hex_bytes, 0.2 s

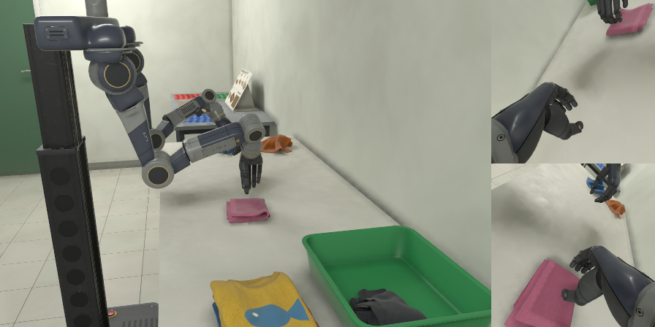R -5 503 1296, 0 99 -13, -4 13 99, 48, tips 15 15 125, 21 78 126, 4 78 126, -12 79 121, -27 80 109. L -71 486 1665, 0 100 0, -88 0 48, 32, tips 15 -23 125, 21 -70 125, 4 -70 125, -13 -70 121, -27 -73 109. Base. Camera 1377, 0 31 95, 100 1 0

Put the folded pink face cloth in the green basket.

8128AA8418B38007FE807800800800800800800800800800800800800800800800800800800800800800AB8800800800800800800800800800800800800800800800800800800
